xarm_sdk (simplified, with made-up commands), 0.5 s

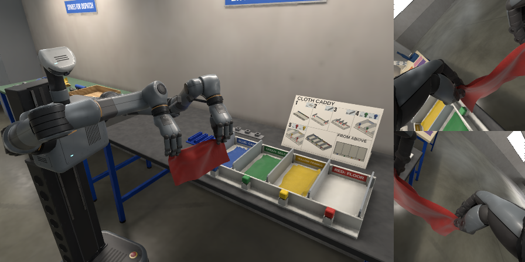R 550 29 271, -1 -1 -100, 79 -61 0, 0, tips 18 43 122, 24 56 125, 6 52 125, -13 48 121. L 667 174 271, 0 0 -100, -79 62 0, 0, tips 17 -39 123, 24 -53 125, 6 -51 123, -13 -48 121. Base. Camera 991 -653 728, -41 81 -43, 90 44 -4
right.set_servo_cartesian([550.1, 29.3, 271.1, 179.8, 0.7, 52.5])
right.set_gripper_position(0)
right.move_thumb(17.8, 42.6, 122.1)
right.move_index(24.3, 56.1, 124.7)
right.move_middle(5.6, 51.7, 125.2)
right.move_ring(-12.7, 48.1, 120.9)
left.set_servo_cartesian([666.7, 174.1, 270.7, -180.0, -0.1, -128.2])
left.set_gripper_position(0)
left.move_thumb(17.1, -38.9, 122.5)
left.move_index(24.0, -52.8, 125.2)
left.move_middle(5.6, -51.4, 123.2)
left.move_ring(-12.6, -47.9, 121.3)
base.move(0.0, 0.0, 0.0)

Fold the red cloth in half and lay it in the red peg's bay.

right.set_servo_cartesian([549.9, 30.4, 271.1, 179.8, 0.7, 52.5])
right.move_thumb(18.7, 57.1, 116.1)
right.move_index(23.3, 45.0, 120.5)
right.move_middle(5.6, 45.5, 121.8)
right.move_ring(-12.8, 48.5, 120.9)
left.set_servo_cartesian([666.6, 174.6, 270.7, -179.9, -0.1, -128.1])
left.move_thumb(19.3, -55.3, 116.5)
left.move_index(23.0, -39.1, 119.4)
left.move_middle(5.6, -48.3, 121.6)
left.move_ring(-12.8, -48.4, 121.3)
base.move(0.6, 0.0, -12.9)
